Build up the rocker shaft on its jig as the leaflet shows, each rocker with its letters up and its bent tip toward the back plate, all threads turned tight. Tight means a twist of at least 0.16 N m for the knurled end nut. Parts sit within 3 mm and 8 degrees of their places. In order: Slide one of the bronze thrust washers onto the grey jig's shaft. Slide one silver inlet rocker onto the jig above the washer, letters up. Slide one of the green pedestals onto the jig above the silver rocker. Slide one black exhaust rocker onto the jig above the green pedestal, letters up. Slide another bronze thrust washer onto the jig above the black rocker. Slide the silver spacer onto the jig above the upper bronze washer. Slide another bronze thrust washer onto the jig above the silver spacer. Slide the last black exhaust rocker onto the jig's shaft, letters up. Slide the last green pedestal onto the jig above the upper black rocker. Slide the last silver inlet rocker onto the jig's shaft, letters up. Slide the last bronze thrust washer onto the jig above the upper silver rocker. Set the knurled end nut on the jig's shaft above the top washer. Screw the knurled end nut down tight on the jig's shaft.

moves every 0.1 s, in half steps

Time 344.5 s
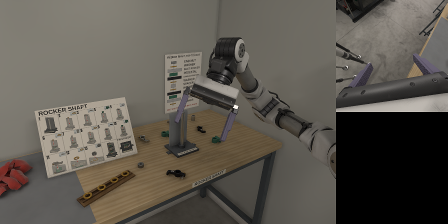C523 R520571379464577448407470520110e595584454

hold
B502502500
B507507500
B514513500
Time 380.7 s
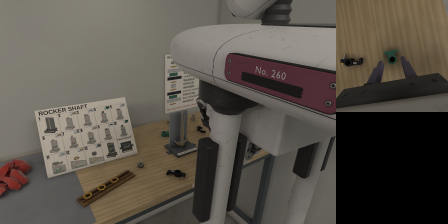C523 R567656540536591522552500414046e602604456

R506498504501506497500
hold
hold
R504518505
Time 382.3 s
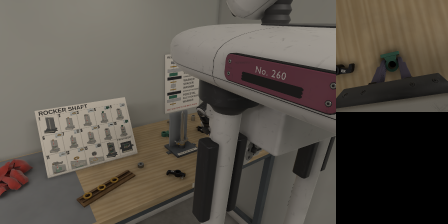C523 R569668542537591521550500413031e600609456

hold
hold
R500500500500500500492
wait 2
R497476499500498500500
R494452496
R489434494499490503500
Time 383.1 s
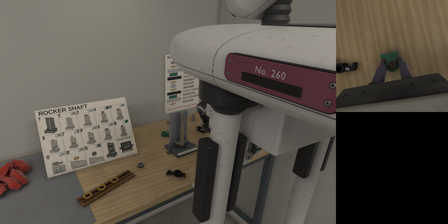C523 R569663542537591521551500414031e601606456

R479428491495480504500
R469422486491466505500
R461422481490454506500
R457422478491446505500
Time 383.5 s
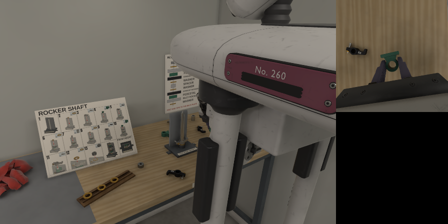C523 R562647539527593524570498428031e604599455

R455422477492444507500
R455422477494446507500
R455422479496446506500
R455422479500444504500
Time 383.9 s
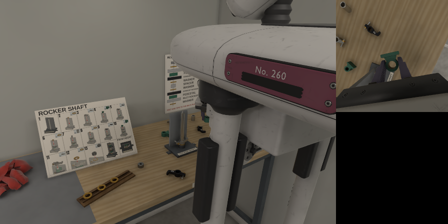C523 R553631534512595528593499462031e608591454

R455424479501444504500
R452430476503446503500
R447436473506446504500
R442448471508446503500
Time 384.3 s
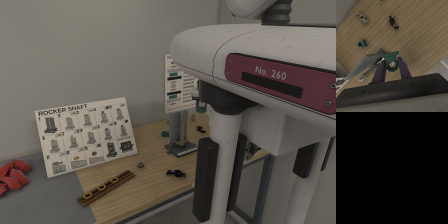C523 R542615528497595532600502503031e609585453

R438462468508446503500
R433476466511446502500
R431486464513450501500
R444496470511462500500
